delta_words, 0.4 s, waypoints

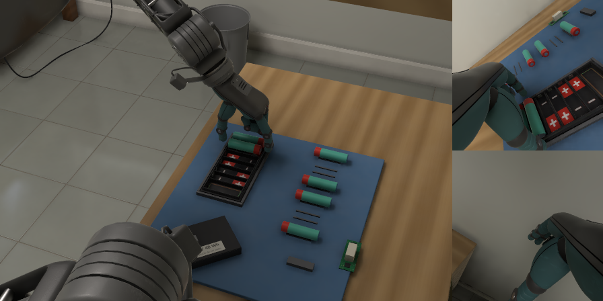R 35 520 210, 0 100 0, 93 0 -36, 96, tips 15 -12 123, 21 106 124, 4 106 125, -13 107 122. L 31 788 931, 1 100 0, -93 1 36, 53, tips 15 0 124, 15 -93 126, 6 -43 72, -10 -41 64. Camera 830, -1 66 75, 100 1 0

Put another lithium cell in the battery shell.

R right 0 L right 51 up 25 near 4 open 1t500500500i500500500m500500502r500500502
